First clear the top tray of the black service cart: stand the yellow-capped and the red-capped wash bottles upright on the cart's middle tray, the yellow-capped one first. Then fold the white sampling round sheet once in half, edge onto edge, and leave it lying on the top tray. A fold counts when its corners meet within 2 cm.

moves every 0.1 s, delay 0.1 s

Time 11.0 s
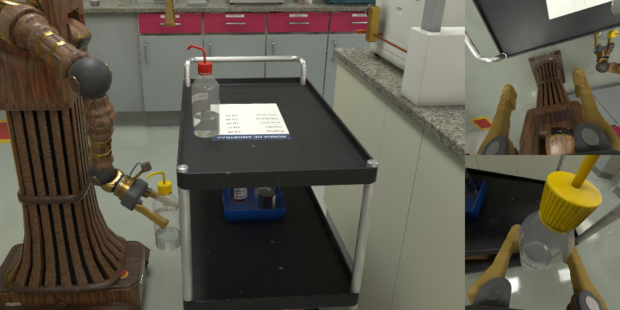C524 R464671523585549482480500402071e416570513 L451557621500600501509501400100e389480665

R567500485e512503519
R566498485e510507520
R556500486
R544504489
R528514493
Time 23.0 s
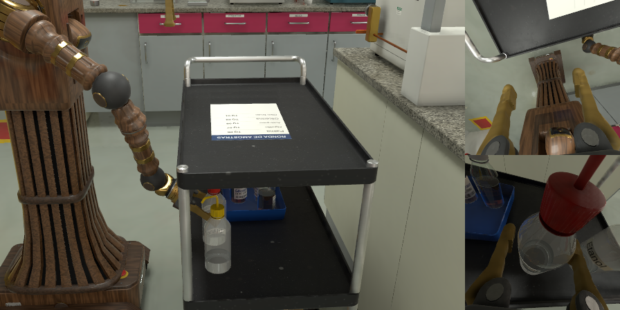C524 R491682550587550498497500400092e421583532 L451557621500600501509501400100e389480665

hold
hold
R499498500
hold
hold
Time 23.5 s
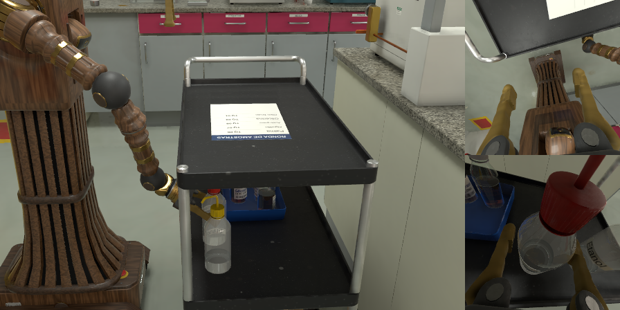C524 R491682550586550498497500400092e421583532 L451557621500600501509501400100e389480665

R489497501
R477496501
R459494502e495499489
R446491502
R437487503
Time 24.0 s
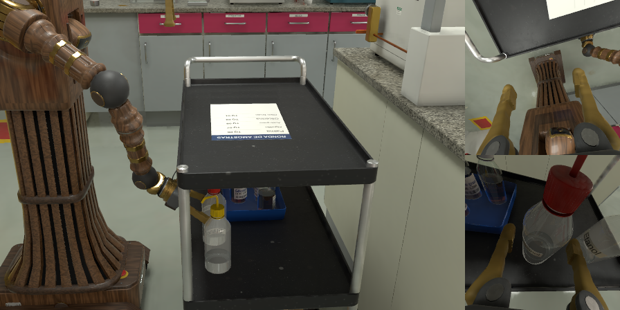C524 R483681550586550498497500400092e421581530 L451557621500600501509501400100e389480665

R434481504
R439470506500499502500
R448458507500499504500e500471476
R463445508500499507500e502458474
R476437509500499509500
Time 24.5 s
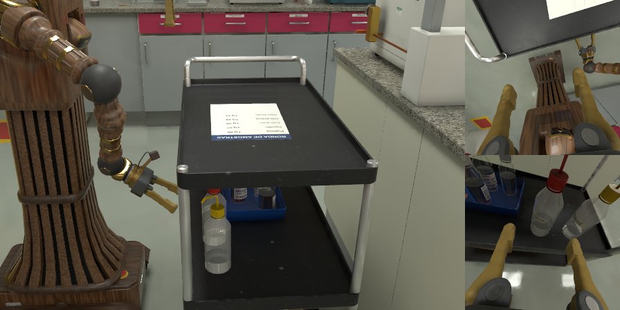C524 R457668552584554498498500400092e419572517 L451557621500600501509501400100e389480665

R486432509500499510500
R492430510500498511500
R495429510500498511500
R496428510500498511500e492432487
R496428509500499511500e487433489
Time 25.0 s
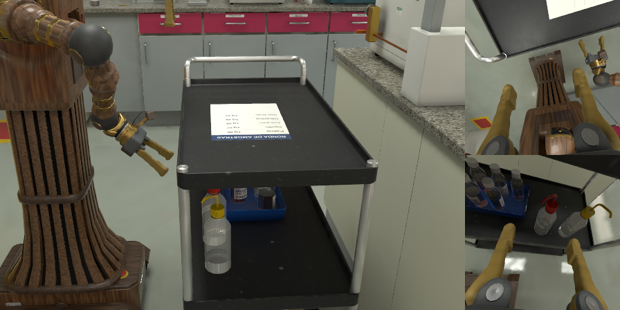C524 R454640556575567499500500400092e417545507 L451557621500600501509501400100e389480665

R496428509500499511500
R497428510500498511500
R500430510500498511500
R509435511499498512500e483428518
R521443512499499513489e489432530
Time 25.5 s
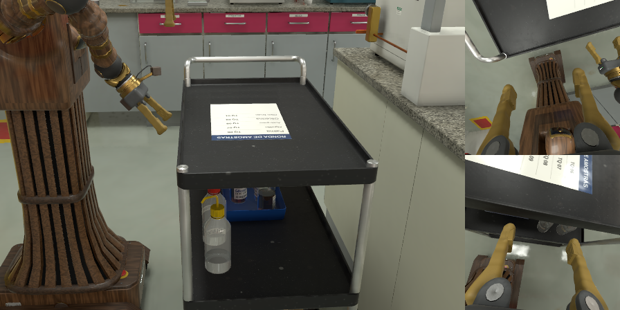C524 R454611560563578501502499400092e408516505 L451557621500600501509501400100e389480665

R537456514500499514500e501442545
R550470516500499515486e515456556
R559484516501499514500e527476560
R565494517501499513492e537500555
R567501517501498512500
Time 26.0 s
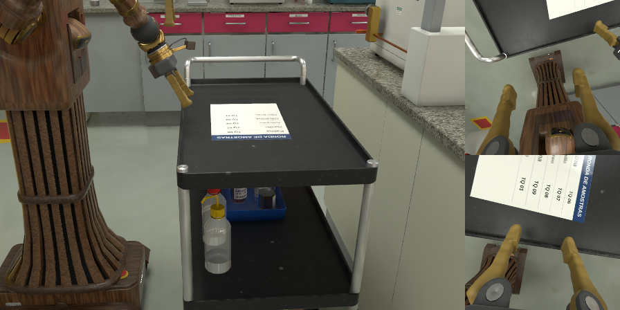C524 R474600565545589500504498400066e410498522 L451557621500600501509501400100e389480665

R567504517501498512490
R564506515501498512500
R559507513501499512500
R548506510501499510500
R534506508501499508500
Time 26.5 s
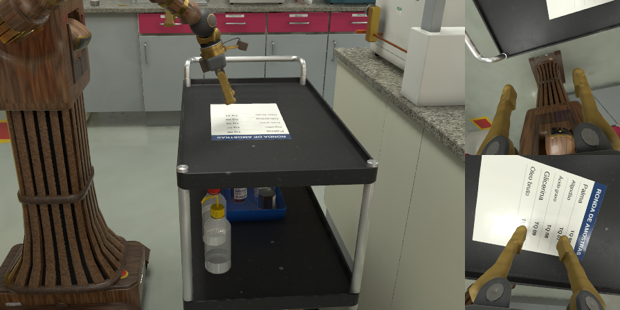C524 R502601572530595501506499400056e424514534 L451557621500600501509501400100e389480665

R518504504
hold
hold
hold
hold
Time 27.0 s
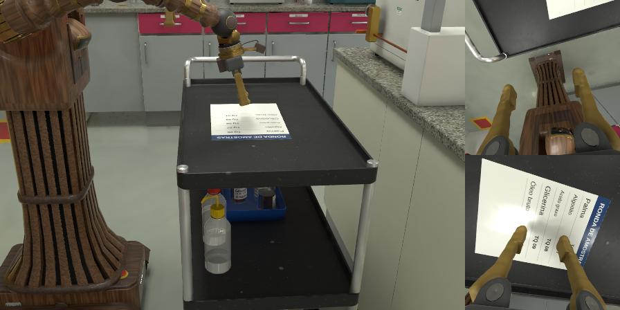C524 R507603574526597502507500400056e428519538 L451557621500600501509501400100e389480665

hold
hold
R500506500
R503514500
R505523501
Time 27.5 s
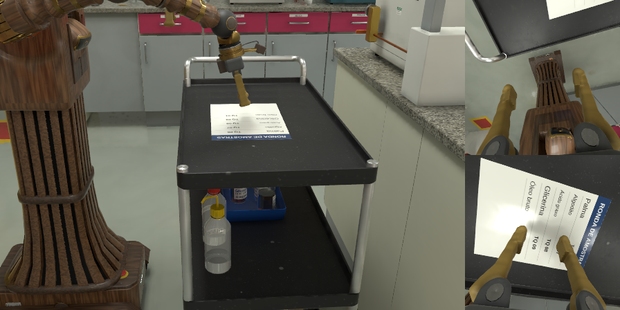C524 R508605574526597502507500400056e429521538 L451557621500600501509501400100e389480665

R506527500
R503526500
R500522500
R498516500
R497512500
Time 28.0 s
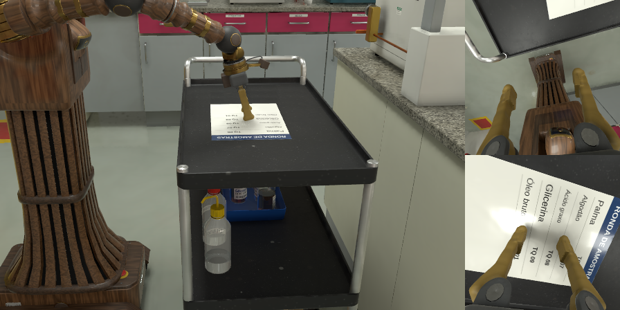C524 R510615574526597502507500400056e431528541 L451557621500600501509501400100e389480665

hold
R497503499
hold
R497502499500500500490
R497502499500500500490
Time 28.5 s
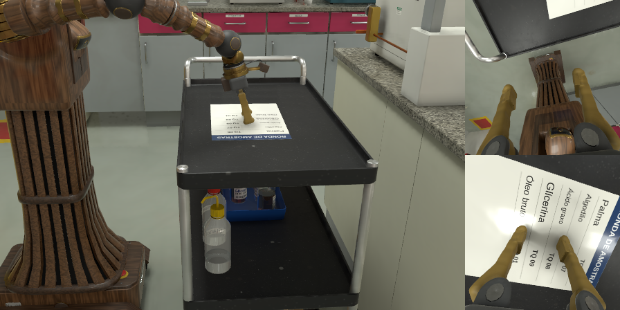C524 R511616574526597502507500400053e431529541 L451557621500600501509501400100e389480665

R496502499500500500490
R496502500
hold
hold
R496502500499500500490
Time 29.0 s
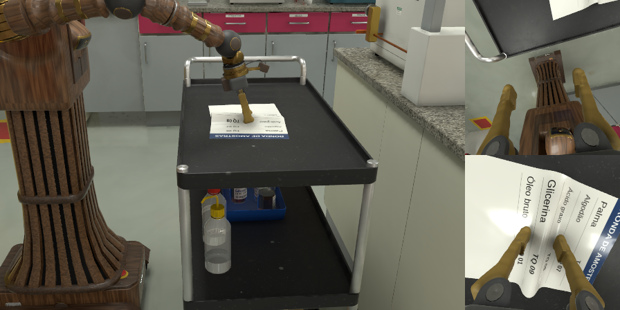C524 R511616574526596502507500400043e431529541 L451557621500600501509501400100e389480665

R496502500500500500490
R496502499500500500495
hold
R497502499
R497502499499500501490
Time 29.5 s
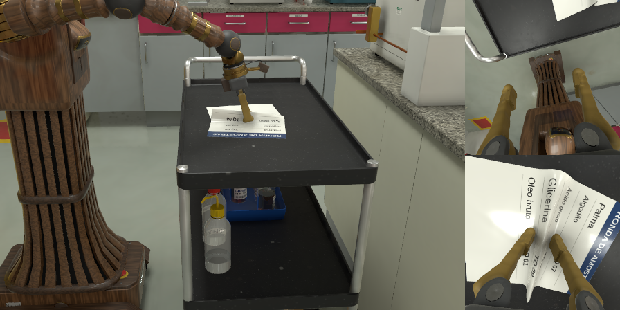C524 R510616574526596502507500400029e431529541 L451557621500600501509501400100e389480665

R497502499499500501490
R496502500500500500496
hold
R496501499
hold
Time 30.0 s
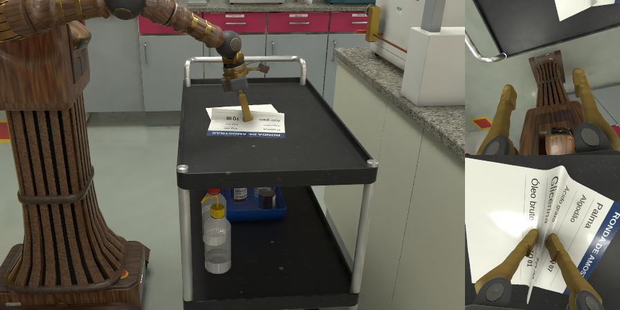C524 R510617574526597502507500400015e431530541 L451557621500600501509501400100e389480665

hold
hold
hold
hold
hold
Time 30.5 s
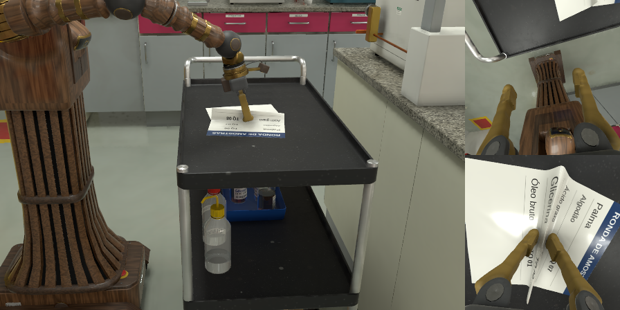C524 R510617574526597502507500400015e431530541 L451557621500600501509501400100e389480665

hold
hold
hold
hold
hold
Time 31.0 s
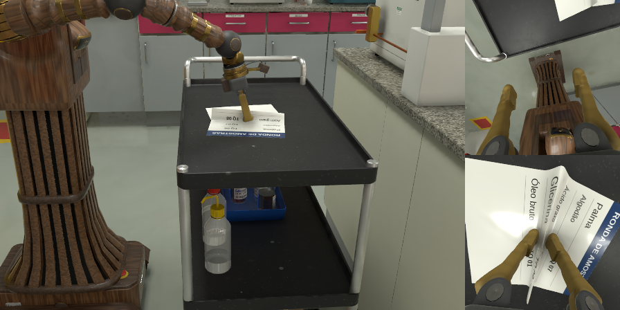C524 R510617574526597502507500400015e431530541 L451557621500600501509501400100e389480665

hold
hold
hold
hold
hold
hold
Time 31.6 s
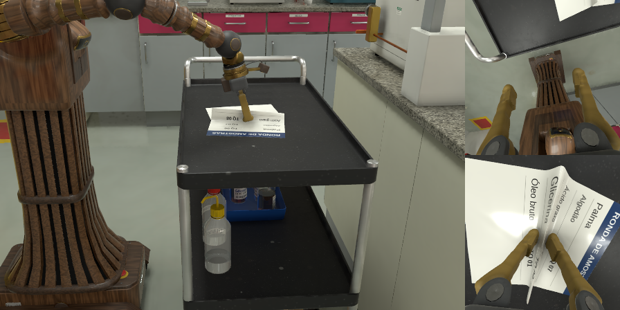C524 R510617574526597502507500400015e431530541 L451557621500600501509501400100e389480665

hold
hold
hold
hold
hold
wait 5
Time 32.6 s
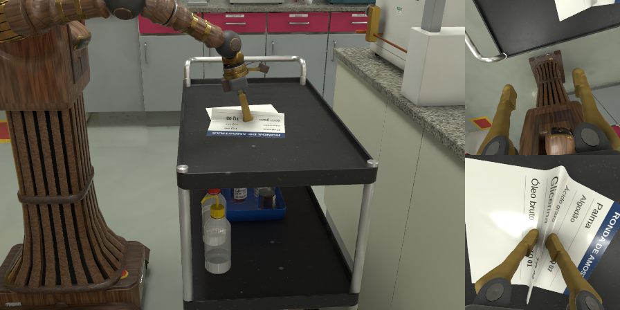C524 R510617574526597502507500400015e431530541 L451557621500600501509501400100e389480665

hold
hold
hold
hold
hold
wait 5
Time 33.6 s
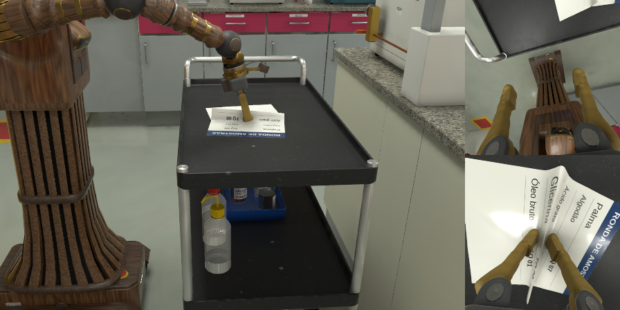C524 R510617574526597502507500400015e431530541 L451557621500600501509501400100e389480665

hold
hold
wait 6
R496501499499500500492
R496502499499500500492
R496502499499500500492
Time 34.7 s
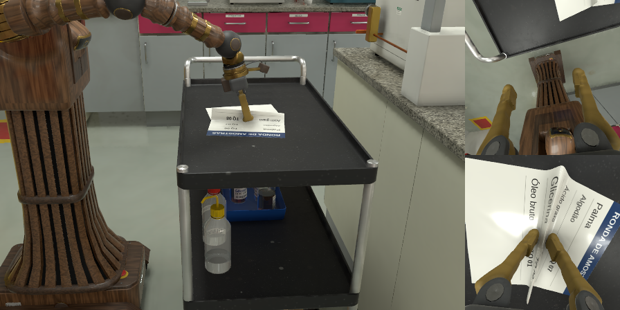C524 R510617574526597502507500400005e431530541 L451557621500600501509501400100e389480665

R497501500500500500495
hold
hold
hold
hold
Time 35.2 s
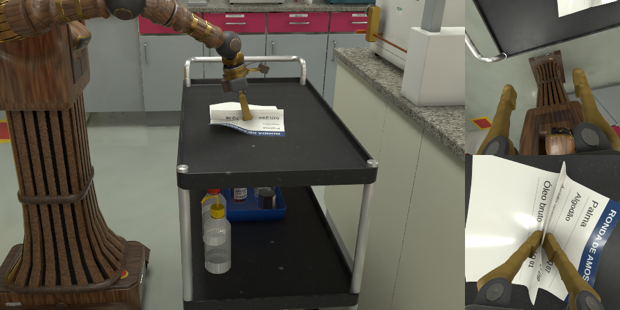C524 R510617574526597502507500400002e431530541 L451557621500600501509501400100e389480665

hold
hold
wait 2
R498494500502502499500
R499487501505504498500
R501475502509508497500e501502502
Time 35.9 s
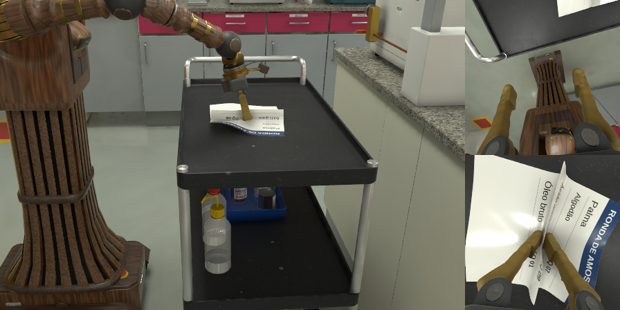C524 R511616574526596504505502400002e431529540 L451557621500600501509501400100e389480665

R503465504512511496500
R505459506514513495500
R507459508516514494500
R508464508517514494500
R508471508517515494500
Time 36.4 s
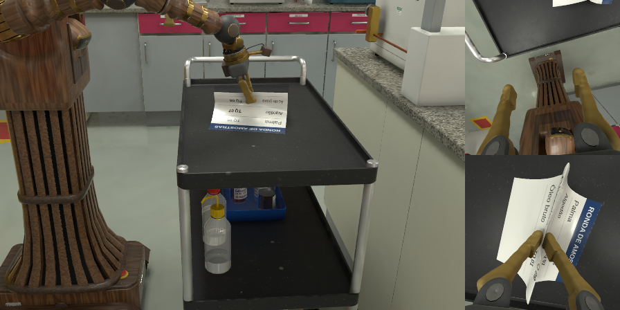C524 R514602577534592517489522403002e428522534 L451557621500600501509501400100e389480665

R508475509517515494500
R508477509517515493500
R509478509516514493500
R510479509516514493500
R510479509517514494500
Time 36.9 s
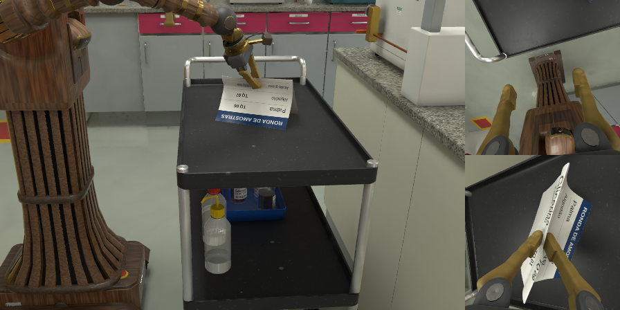C524 R519593581547583530472546416002e426520530 L451557621500600501509501400100e389480665

R510478510517515494500
R510478510517515494500
R510478511517515493500
R509479511516514493500
R508480510515513494500e508504516
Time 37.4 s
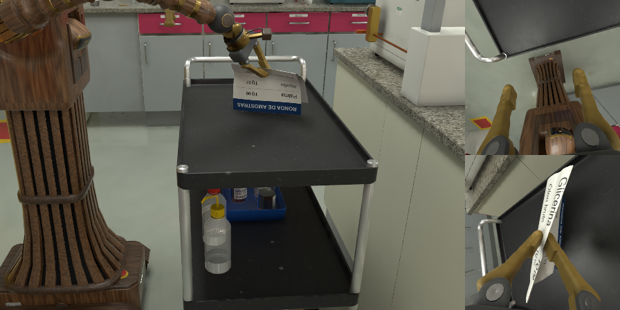C524 R524584585560570538461567437002e424517530 L451557621500600501509501400100e389480665

R506483509513511495500
R504486507510508496500
R501491505506505497500
R498495503
hold
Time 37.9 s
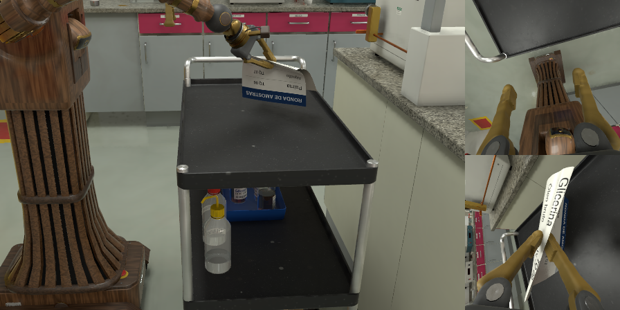C524 R527580586568562539458576451002e424513534 L451557621500600501509501400100e389480665

hold
hold
hold
hold
hold
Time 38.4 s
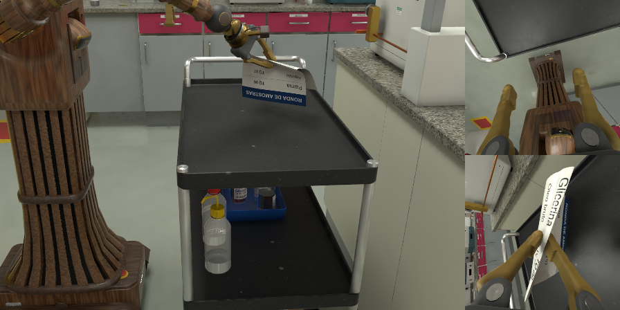C524 R527580587568562539458577451002e424512534 L451557621500600501509501400100e389480665

hold
hold
hold
hold
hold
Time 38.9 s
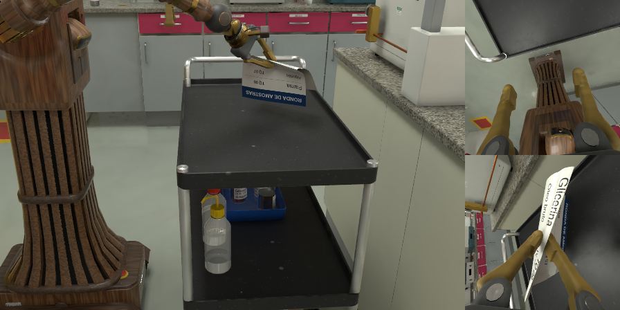C524 R527580587568562539458577451002e424512534 L451557621500600501509501400100e389480665

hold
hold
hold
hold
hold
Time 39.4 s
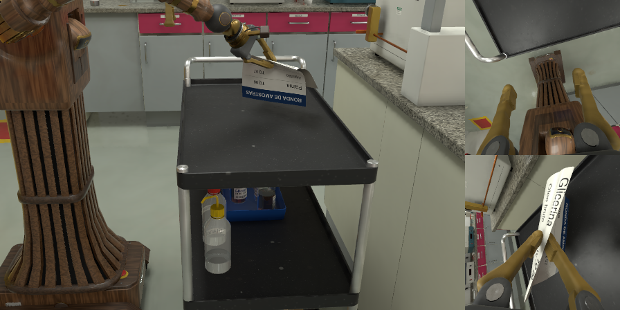C524 R527580587568562539458576451002e424512534 L451557621500600501509501400100e389480665

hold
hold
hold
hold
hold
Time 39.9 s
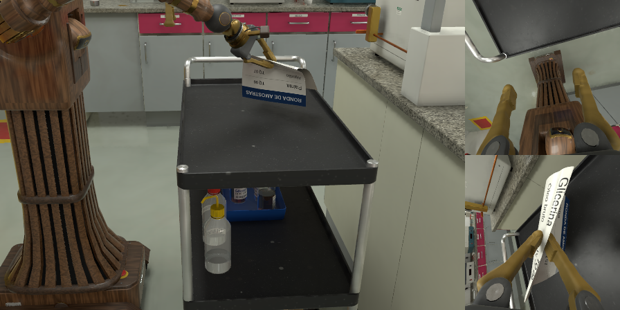C524 R527580587568562539458577451002e424512534 L451557621500600501509501400100e389480665

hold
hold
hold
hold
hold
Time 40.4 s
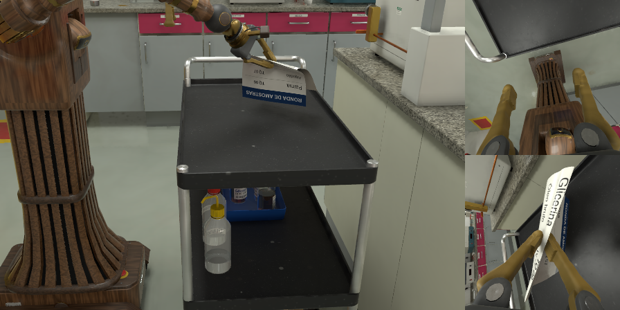C524 R527580587568562539458577451002e424512534 L451557621500600501509501400100e389480665

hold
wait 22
R496499503503500497500
R496499504506500494500
R496500505510500491500
R497499506514499487500
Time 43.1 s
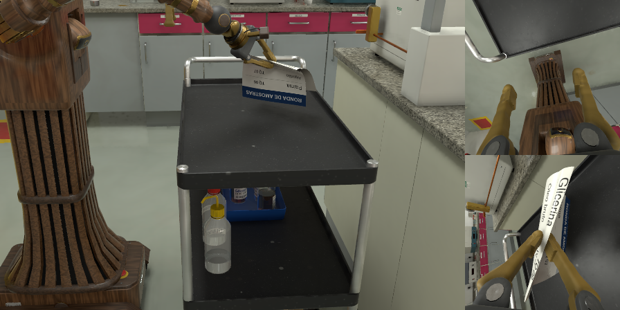C524 R527580587570558542460580455002e424513533 L451557621500600501509501400100e389480665

R496499506516499486500
R496499505516500485500
R495499505514500487500
R495498505512500489500e509540489
R495498505510499491500
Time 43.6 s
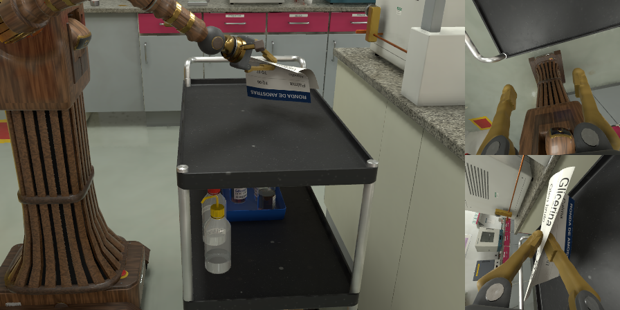C524 R528580587578535551476593473002e425520528 L451557621500600501509501400100e389480665

R495498503509499492500
R495498503509499492500
R496498502509500492500
R496498502509500492500
R496498501508500492500
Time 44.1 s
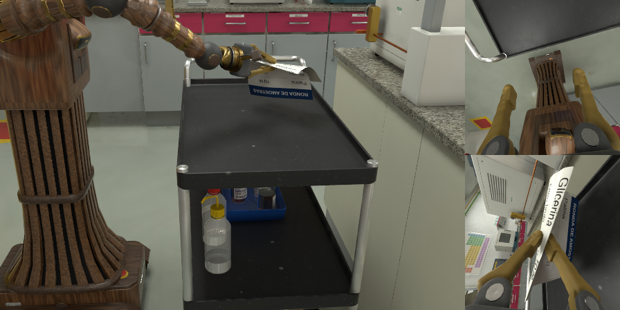C524 R528580588581519555487598485002e425529523 L451557621500600501509501400100e389479665

R496498502508500492500
R495499500508500492500
R491504495507500494500
R486510488505500495500
R479516480
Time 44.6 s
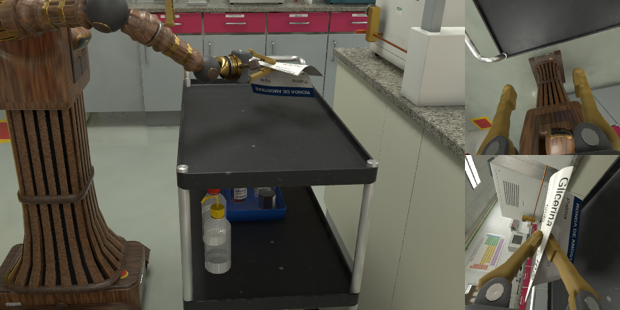C524 R527581587583505556496600496002e425536520 L451557621500600501509501400100e389479665

R473522473501500499500
R470527469499500501500
R470532469496500503500
R473535473492500506500
R477537477489500510500
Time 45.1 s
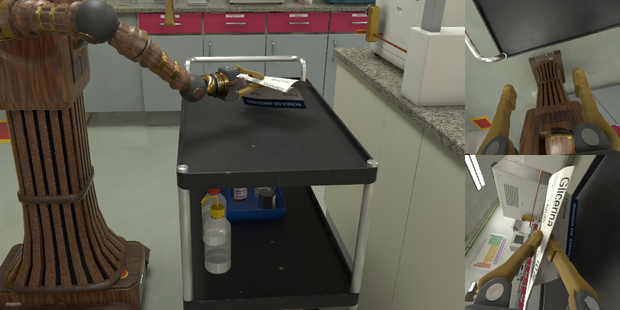C524 R518592575583506556496600495002e419539511 L451557621500600501509501400100e389480665

R480537482486500513500
R483536486484500515500
R486532490482499516500
R488528493482499516500
R491522495485499513500
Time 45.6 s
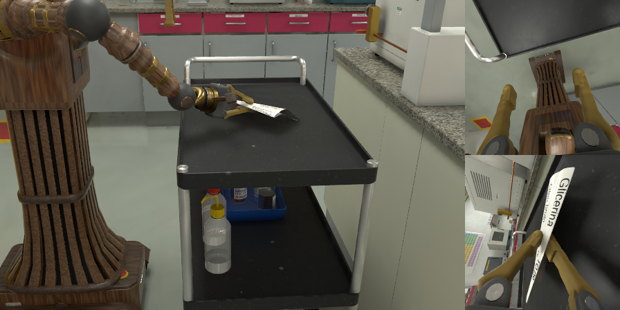C524 R511607568579533552478594474002e419534510 L451557621500600501509501400100e389479665

R492516497488500510500
R494509499493500506500
hold
hold
R497499501
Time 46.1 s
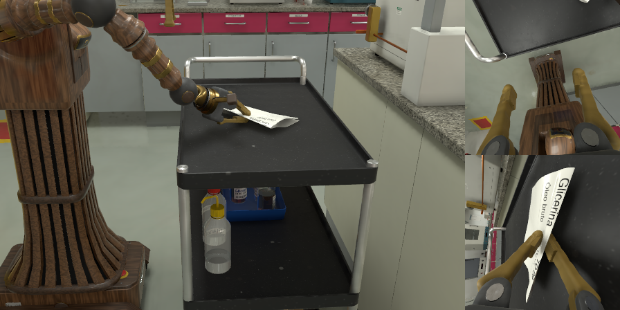C524 R510613567574548547468587462002e420530514 L451557621500600501509501400100e389479665

hold
R497499502500500500500
hold
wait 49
R498494503500500500510
R498491504499500500524
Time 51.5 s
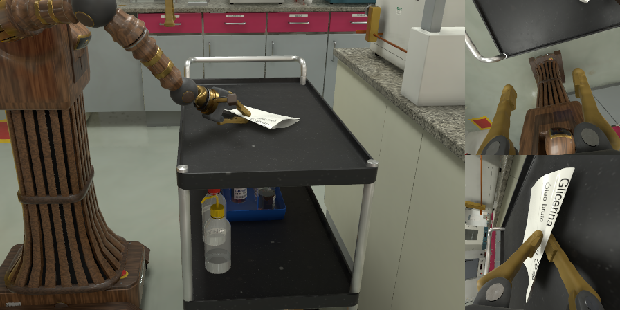C524 R510613567574548547467587462002e421530514 L451557621500600501509501400100e389479665

R498488505498500502500
R497487504495499504525
R495487501494499506500
R492488496492500507523e503490510
R488490492492500507500e501490508
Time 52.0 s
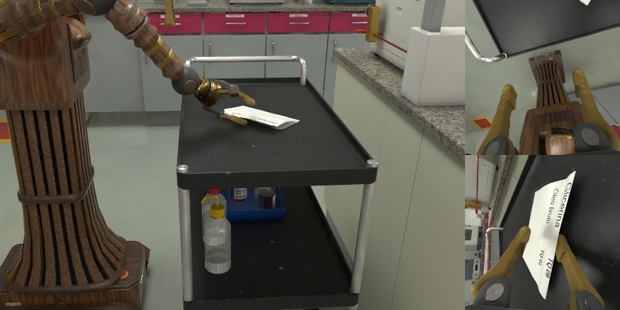C524 R510609566571555543463582457054e420522518 L451557621500600501509501400100e389480665

R485490488492500506515e499491504
R483490486493500506500e498491502
R482487486493500506512e496489501
R482476492493500506500
R484464499493500506512
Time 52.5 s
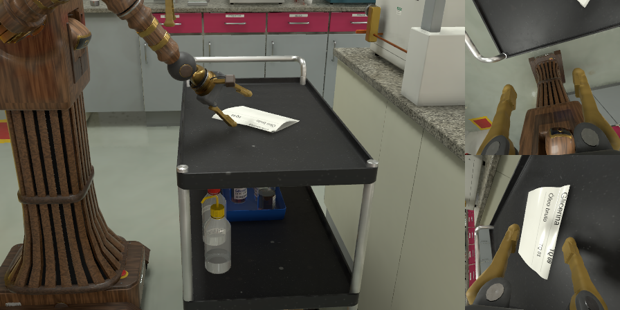C524 R504604560566565537456574449080e416511519 L451557621500600501509501400100e389480665

R487454507493500506500
R489452512494500505500
R492459512
R494470510
R496483506
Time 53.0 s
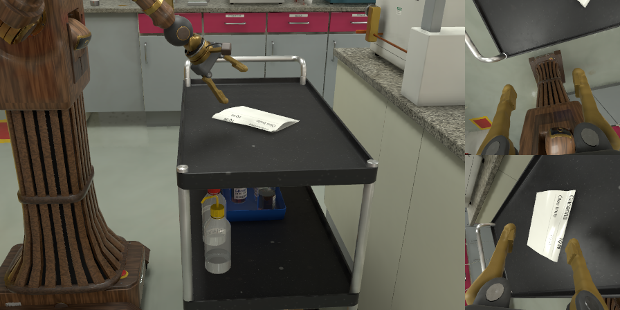C524 R501587563562572532451567444091e409496525 L451557621500600501509501400100e389480665

R497491504
hold
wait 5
R497500502
hold
hold
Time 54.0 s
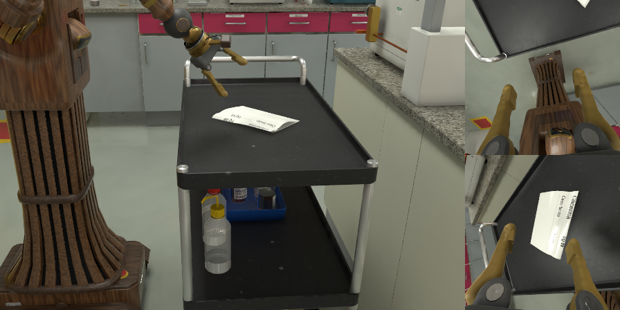C524 R501585564562572532451567444091e408495525 L451557621500600501509501400100e389480665

hold
hold
hold
hold
hold
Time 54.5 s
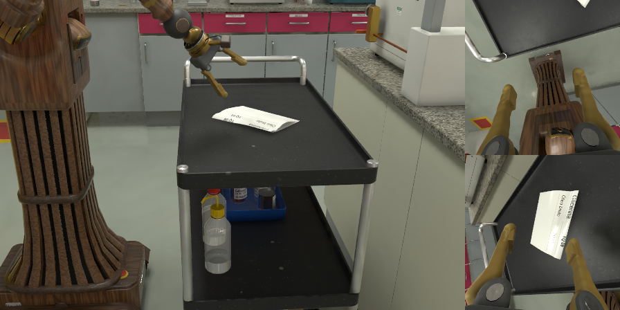C524 R500585564562572532451567444091e408495525 L451557621500600501509501400100e389480665

hold
hold
hold
hold
hold
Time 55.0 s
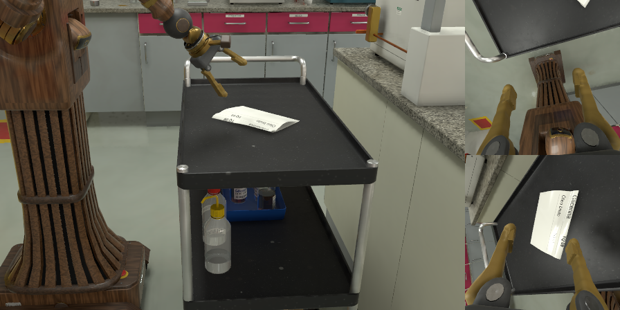C524 R500585564562572532451567444091e408495525 L451557621500600501509501400100e389480665

done
